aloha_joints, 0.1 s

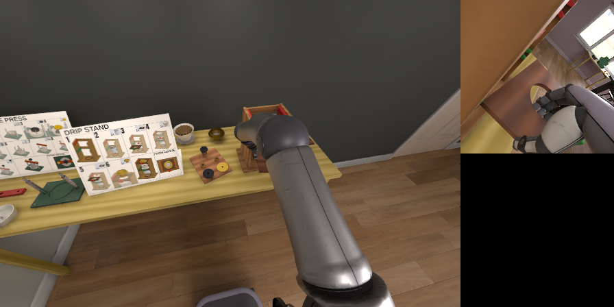R joints 118 -2 -1 68 -43 -59 126, 589 -257 161, 9 -2 -100, -12 -99 1, 42, tips 12 9 104, 17 65 105, 3 64 105, -10 68 103. Torso joints 804. Base. Head -11 46. Camera 131 -17 698, 68 -14 -72, -20 -98 0
[2.056, -0.028, -0.023, 1.189, -0.758, -1.031, 2.192, 0.53, 0.012, 0.009, 0.104, 0.017, 0.065, 0.105, 0.003, 0.064, 0.105, -0.010, 0.068, 0.103, 0.804, 0.000, 0.000, 0.000, -0.198, 0.799]

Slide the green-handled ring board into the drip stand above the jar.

[2.025, -0.034, -0.016, 1.122, -0.749, -1.061, 2.172, 0.34, 0.015, 0.049, 0.091, 0.017, 0.042, 0.099, 0.004, 0.050, 0.101, -0.010, 0.062, 0.101, 0.804, 0.000, 0.000, 0.000, -0.197, 0.799]
